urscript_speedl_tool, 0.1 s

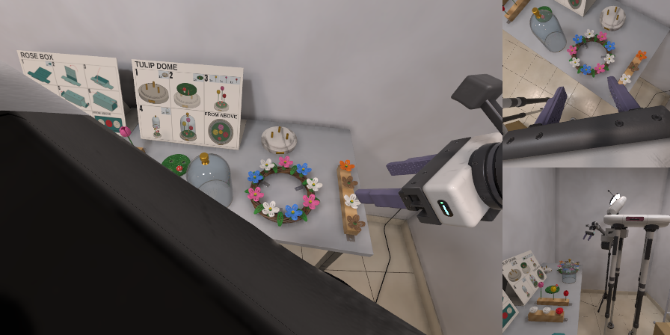R 198 267 184, -31 81 50, 80 -7 60, 68. Base. Head 34 52. Camera 634, 0 78 62, 100 0 0

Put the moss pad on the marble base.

speedl(in_tool([0.131, 0.017, 0.201, 0.42, 0.03, -0.58]), a=5)
rq_move(111)
set_base([0.000, 0.000, 0.00])
set_head([0.00, 0.00])
